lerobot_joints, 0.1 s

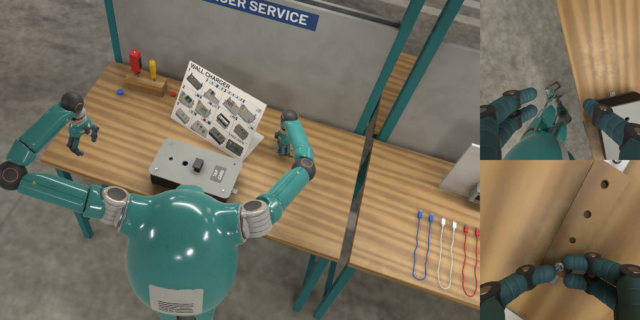R joints 71 53 -60 55 -99 83 -1, 582 -374 12, 1 1 -100, -96 -27 -1, 7, tips 0 -13 129, 12 11 130, -12 11 130. L joints 76 113 -41 119 -59 103 1, 288 398 318, 0 0 -100, 84 -54 0, 55, tips 0 37 146, 12 -36 147, -12 -35 146. Torso joints 481. Base. Camera -729 -120 1737, 58 -3 -81, 6 -100 8
{"right_j1.pos": 70.9, "right_j2.pos": 52.9, "right_j3.pos": -59.6, "right_j4.pos": 54.6, "right_j5.pos": -98.8, "right_j6.pos": 83.0, "right_j7.pos": -0.8, "right_grip.pos": 5, "right_thumb_x.pos": 0.0, "right_thumb_y.pos": -12.9, "right_thumb_z.pos": 128.9, "right_index_x.pos": 11.5, "right_index_y.pos": 10.8, "right_index_z.pos": 130.1, "right_middle_x.pos": -11.5, "right_middle_y.pos": 10.6, "right_middle_z.pos": 130.0, "left_j1.pos": 75.8, "left_j2.pos": 113.4, "left_j3.pos": -40.6, "left_j4.pos": 119.1, "left_j5.pos": -58.6, "left_j6.pos": 103.0, "left_j7.pos": 1.2, "left_grip.pos": 44, "left_thumb_x.pos": 0.0, "left_thumb_y.pos": 36.8, "left_thumb_z.pos": 145.7, "left_index_x.pos": 11.5, "left_index_y.pos": -35.5, "left_index_z.pos": 146.6, "left_middle_x.pos": -11.5, "left_middle_y.pos": -35.2, "left_middle_z.pos": 146.2, "t1.pos": 481.5, "forward.pos": 0.0, "left.pos": 0.0, "turn_left.pos": 0.0}

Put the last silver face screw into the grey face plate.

{"right_j1.pos": 70.9, "right_j2.pos": 52.9, "right_j3.pos": -59.6, "right_j4.pos": 54.6, "right_j5.pos": -98.8, "right_j6.pos": 83.0, "right_j7.pos": -0.8, "right_grip.pos": 4, "right_thumb_x.pos": 0.0, "right_thumb_y.pos": -12.5, "right_thumb_z.pos": 128.6, "right_index_x.pos": 11.5, "right_index_y.pos": 9.7, "right_index_z.pos": 129.6, "right_middle_x.pos": -11.5, "right_middle_y.pos": 10.4, "right_middle_z.pos": 129.9, "left_j1.pos": 75.8, "left_j2.pos": 113.4, "left_j3.pos": -40.6, "left_j4.pos": 119.1, "left_j5.pos": -58.7, "left_j6.pos": 103.0, "left_j7.pos": 1.3, "left_grip.pos": 44, "left_thumb_x.pos": 0.0, "left_thumb_y.pos": 36.5, "left_thumb_z.pos": 145.7, "left_index_x.pos": 11.5, "left_index_y.pos": -35.0, "left_index_z.pos": 146.6, "left_middle_x.pos": -11.5, "left_middle_y.pos": -34.9, "left_middle_z.pos": 146.2, "t1.pos": 481.5, "forward.pos": 0.0, "left.pos": 0.0, "turn_left.pos": 0.0}
